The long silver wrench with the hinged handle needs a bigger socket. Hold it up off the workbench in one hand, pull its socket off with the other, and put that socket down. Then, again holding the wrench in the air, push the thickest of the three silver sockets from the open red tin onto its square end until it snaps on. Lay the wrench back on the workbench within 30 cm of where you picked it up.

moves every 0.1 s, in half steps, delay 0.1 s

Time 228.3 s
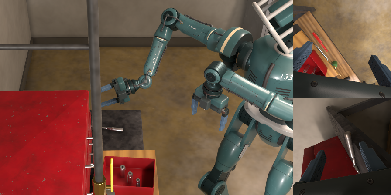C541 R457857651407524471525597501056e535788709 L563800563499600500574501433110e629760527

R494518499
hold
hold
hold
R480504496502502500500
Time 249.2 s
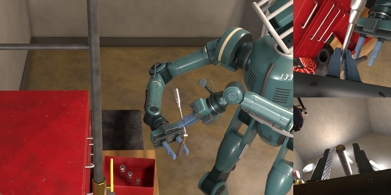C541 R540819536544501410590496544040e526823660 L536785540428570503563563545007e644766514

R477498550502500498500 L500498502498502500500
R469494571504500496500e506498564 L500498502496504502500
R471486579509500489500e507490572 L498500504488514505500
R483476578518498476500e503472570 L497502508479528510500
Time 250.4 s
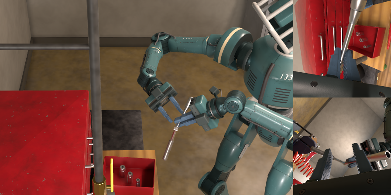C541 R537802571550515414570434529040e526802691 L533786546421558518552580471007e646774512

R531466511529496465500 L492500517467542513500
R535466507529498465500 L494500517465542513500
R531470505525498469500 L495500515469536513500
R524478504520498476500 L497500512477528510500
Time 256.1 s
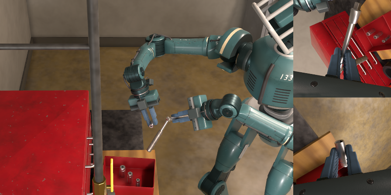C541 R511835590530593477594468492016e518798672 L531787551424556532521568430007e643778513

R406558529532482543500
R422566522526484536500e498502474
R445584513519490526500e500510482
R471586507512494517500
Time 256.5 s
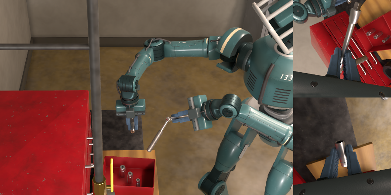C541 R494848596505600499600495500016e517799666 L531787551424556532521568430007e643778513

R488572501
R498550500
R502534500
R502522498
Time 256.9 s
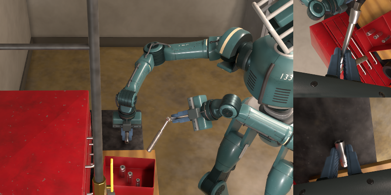C541 R491862597500600503600500502016e518802665 L531787551424556532521568430007e643778513

R500510498
hold
hold
R500504500
R500506500
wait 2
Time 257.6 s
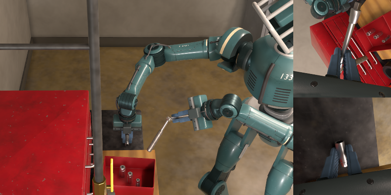C541 R491863597500600503600500502016e518803665 L532787551424556532521568430007e643778513

R500506500498500500516
hold
hold
hold
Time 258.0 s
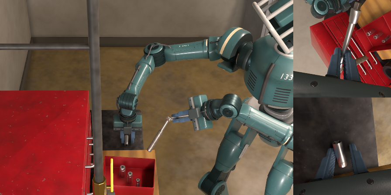C541 R491864597499600502600500502032e518803665 L532787551424556532521568430007e643778513

R498494500
R498476500
R500446498
R501420494496500500500
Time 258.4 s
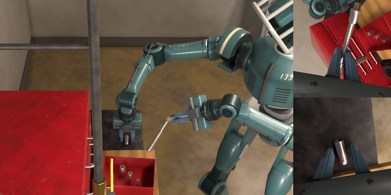C541 R491858597500600502600500502032e518801665 L531787551424556532521568430007e643778513

R500408476486500499500
R497408452472502499500
R497418430460504500500
R498434416452504501500
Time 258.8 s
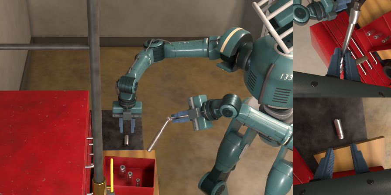C541 R491839587500599483600501500032e517797665 L531787551424556532521568430007e643778513

R500456412448504501500e500502504
R497472410446504499500
R495484410446504499500
R495498410446504501500
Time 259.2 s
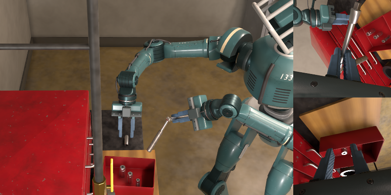C541 R490833568498585448600500497032e518800665 L531787551424556532521568430007e643778513

R497504422452504501500
R499506444464504499500
R499504466476502500500
hold
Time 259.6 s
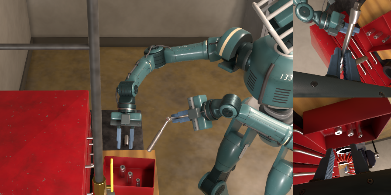C541 R490834555497568427600500495032e519806664 L531787551424556532521568430007e643778513

R500500496
hold
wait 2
R497516492
R496530484500502500500
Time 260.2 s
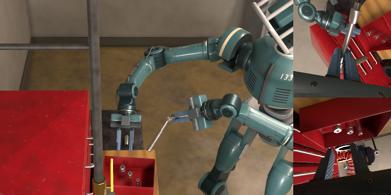C541 R490834555497567426600500496032e519807664 L531787551424556532521568430007e643778513

R494544478
R494546476500502500500
R494546478
R496538482500502500500
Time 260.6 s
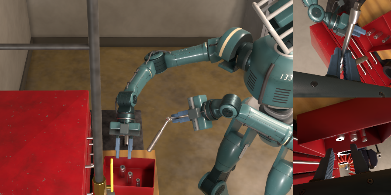C541 R488843550496567426600500495032e520811659 L531787551424556532521568430007e643778513

R496530484
R499522486
R499520490
R499516492
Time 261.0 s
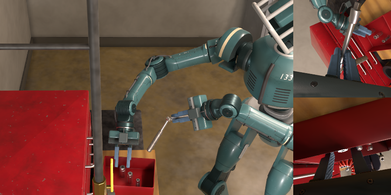C541 R488849547496567426600500494032e521813655 L531787551424556532521568430007e643778513

R499510494
hold
hold
hold
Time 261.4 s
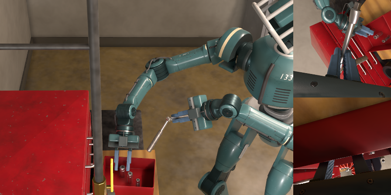C541 R488851546496567426600500494032e521814655 L531787551424556532521568430007e643778513

R500498502500500500468
hold
R500500500
hold
hold
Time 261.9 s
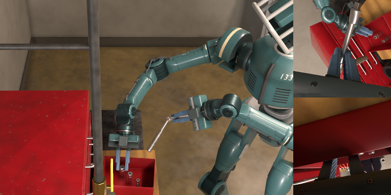C541 R488851546496567426600500494021e521814655 L531787551424556532521568430007e643778513

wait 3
R500482500
R500458500
R500430500e488466503
R504418504
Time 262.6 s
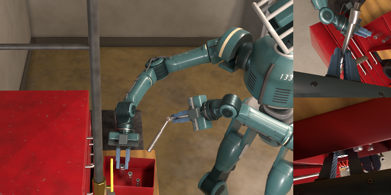C541 R488845546496567426600500494021e520810655 L531787551424556532521568430007e643778513

R519412510503494492500
R538416518506490481500
R563428530511484469500
R586440540514478458500
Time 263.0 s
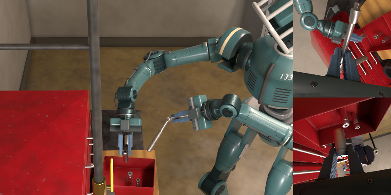C541 R493828549505570428600491498021e518804656 L531787551424556532521568430007e643778513

R597446545516474454500
R595448547518474454500
R595452549517474452500e498490500
R597454549517474452500e498490502
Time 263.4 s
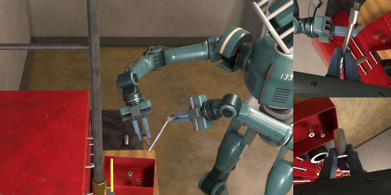C541 R513816558539570440590458511021e517801657 L531787551424556532521568430007e643778513

R595460549517474452500
R595462549517474452500
R595466549517474452500
R593466549517474452500
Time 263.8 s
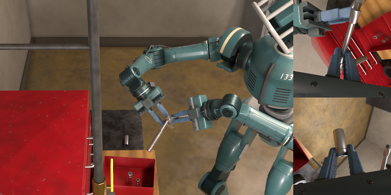C541 R533808568570557458568429518021e518802658 L531787551424556532521568430007e643778513

R593466543517474452500
R587466530516476454500
R568474493511484467500
R542482456506492483500e503502447
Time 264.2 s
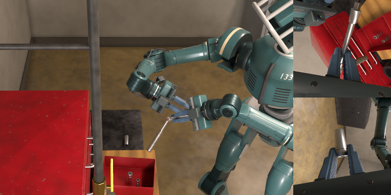C541 R552801575591534477538409518021e519807655 L531787551424556532521568430007e643778513

R519486446503496494500e502494442
R502488454e504492453
R489490469
R484490479
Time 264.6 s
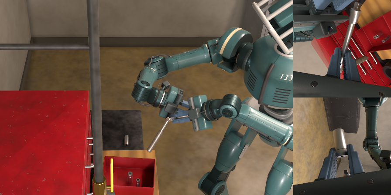C541 R555798565593531480534407517021e519805644 L531787551424556532521568430007e643778513

hold
hold
R500500500
hold
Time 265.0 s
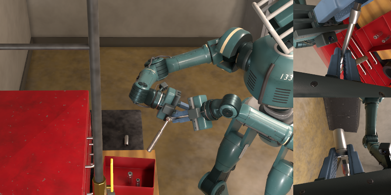C541 R553797563593531480534407517021e520804643 L531787551424556532521568430007e643778513

R500500500498502500500
R500498496494506501500
R499498492488512505500
R497500490487514507500
R497500492489512507500
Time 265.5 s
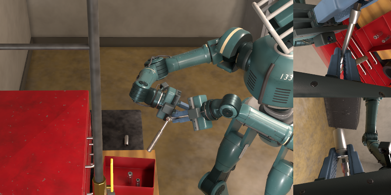C541 R553797562591532473538409520021e519805646 L531787551424556532521568430007e643778513

R495500494492506503500
R498498496
R498498498500500500500
R498496500
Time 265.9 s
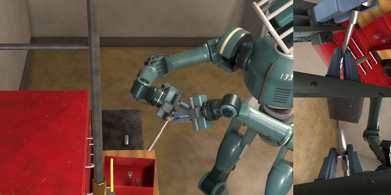C541 R552797561589532468540411522021e519805647 L531787551424556532521568430007e643778513

R498496502
R498496502
R498496502
R498494502
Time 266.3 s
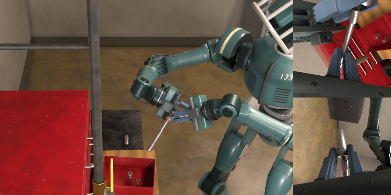C541 R552797561589533468541411522021e519805647 L531787551424556531522568430007e643778513

R498494502
R498496502
R498496504
hold
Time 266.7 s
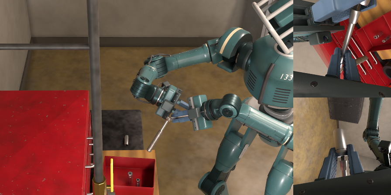C541 R552796561589533468540411522021e519805647 L531787551424556532522568430007e643778513

R498496502502498498500
R498496500504496498500
R498498500504496498500
R498498500506494495500
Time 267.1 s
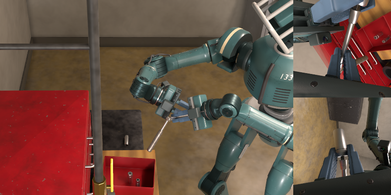C541 R552796562590532470539410521021e519805646 L531787551424556532522569431007e642778513

R498498500506494495500
R498498498506494495500
R500500498506494495500
R500500498506494495500
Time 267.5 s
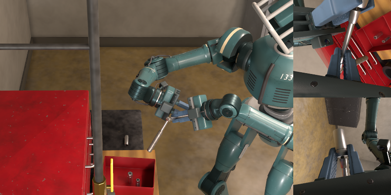C541 R551796561592530475535408519021e520804642 L531787551424557532522568430007e643778513

hold
hold
hold
R498498498
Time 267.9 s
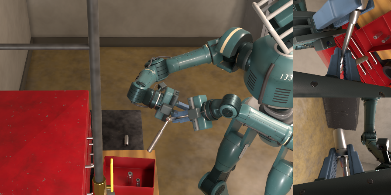C541 R551796561593530478534408518021e520804641 L531787551424557532522568430007e643778513

R493498495
R493496493
R491496493
R489494493 L502500504500502500500
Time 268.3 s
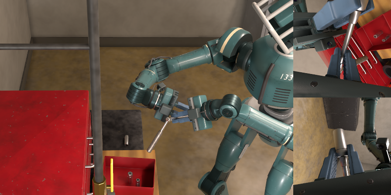C541 R551795560593530479534408518021e520804640 L531786550423556531521568430007e643778513

R487494491500502500500
R487494491
R485494491
hold
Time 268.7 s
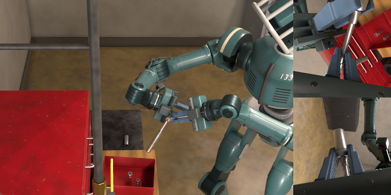C541 R550795560593530480534408518021e520803638 L530786549423555530521568430007e643778513

R487494493
hold
hold
R494496499
R498498502
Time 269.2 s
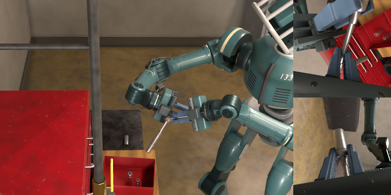C541 R550795559593530480534408518021e520803638 L531786549423555531521568430007e643778513

R501500506
R505502506
R507502505
R507504505
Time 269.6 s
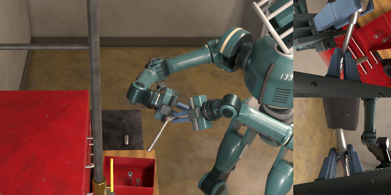C541 R551795561593529478533407517021e520804640 L531787551424556532521568430007e643778513

R505502506
hold
hold
R504502502500498502521
hold
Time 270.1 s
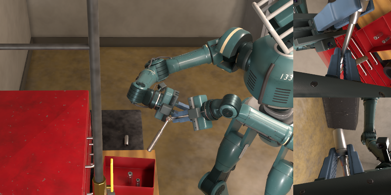C541 R551796561593529478533407517021e520805641 L532787551424556532521568430007e643778513

hold
hold
R498500504
R492500517
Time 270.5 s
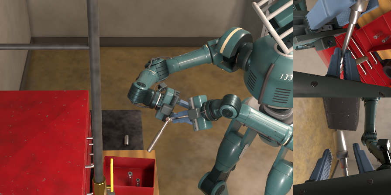C541 R552796561593530478534408517042e520805641 L531787551424556532521568430007e643778513

R483500532
R471500551498502500500e491496549
R464502560496502502500e492494561 L500498500502496500500
R458508544483508508500 L504498496512484495500
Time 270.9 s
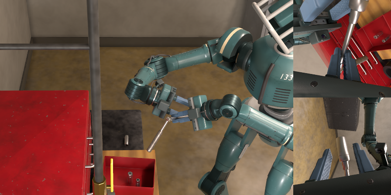C541 R547796569593530477534408518042e518804650 L531787550424556532521568430007e643778513

R456516520469514515500 L507498489523472492500
R458520500462518520500 L506498483529464489500
R459520490458520522500 L506498483531462487500
R464520483456520522500 L507498485531462487500e510478499
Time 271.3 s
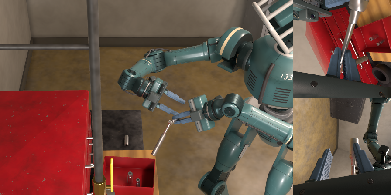C541 R538799573586533461547418533042e519806661 L532787548421557525539577449007e645775512

R468522479456520522500e508516539 L509498485531462489500
R475524474458522520500 L509496485531462489500
R481526470458522520500 L509496485531462487500
R488530463458522520500 L507498485531462487500
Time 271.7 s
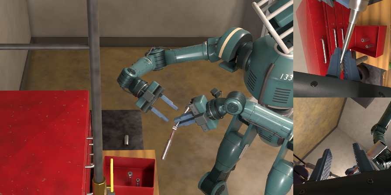C541 R532804568573530439565441548042e521811668 L534786545421559516556580480007e647771512

R496532458458522522500 L507496485531462489500
R504534453458522522500 L509496485531464487500
R507534449458522520500 L509494485531464487500
R509536449458522520500e528554497 L509494487529462487500
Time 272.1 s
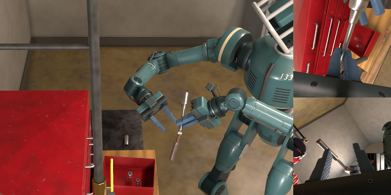C541 R531811559558519421580469551042e526821670 L536786542424564509565575515007e647768512

R510534453460522520500 L507496489527464489500
R508526463469518515500 L505496491523472492500
R507520471479512510500 L505496491518480494500
R503510486489506507500
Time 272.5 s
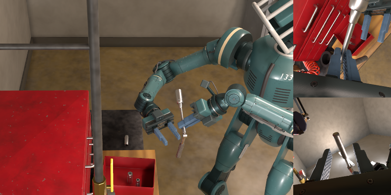C541 R533818550545504411589492545042e532831668 L537785539427569504563564543007e646766513

R502504496496502502500 L502498498502498500500
L500498500
R500500500
hold
hold
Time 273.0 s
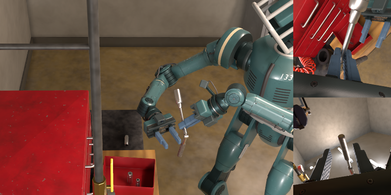C541 R534819548544502410590495544042e533832668 L537785539428569504562563546007e646766513

hold
L502496502
hold
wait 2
R507500489
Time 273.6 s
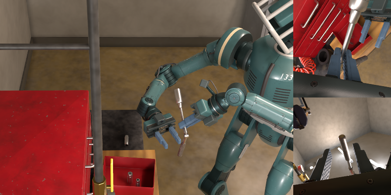C541 R534819548544502410590495544042e533832668 L537785539428569504562563546007e646766513

R514502477
R521502464500498500500
R524502458
R520500460500498500500
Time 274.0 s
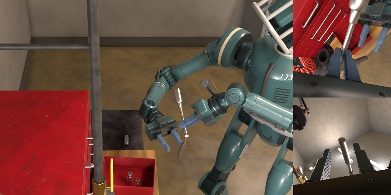C541 R537819543545501411589496545042e533834661 L537785539428569504562563546007e646766513

R517500468
R512500477
R508500483
hold
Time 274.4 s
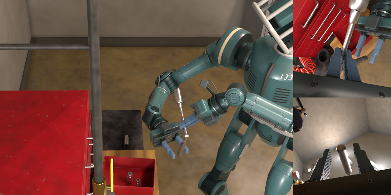C541 R540819536545501411589495545042e533834656 L537785539428569504562563546007e646766513

hold
hold
hold
R500500500500500500460
R500500500500500500460
